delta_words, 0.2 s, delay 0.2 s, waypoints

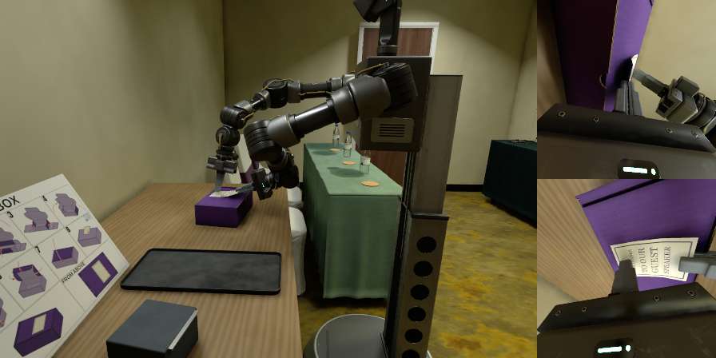R -198 380 1257, -20 97 -14, 96 17 -22, 0. L -112 382 1237, -92 34 18, -33 -94 7, 0. Base. Camera 1299, 0 26 97, 100 -1 0

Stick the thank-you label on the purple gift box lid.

R down 9 tipaway 0 L up 3 tipaway 0 open 14 B500500500
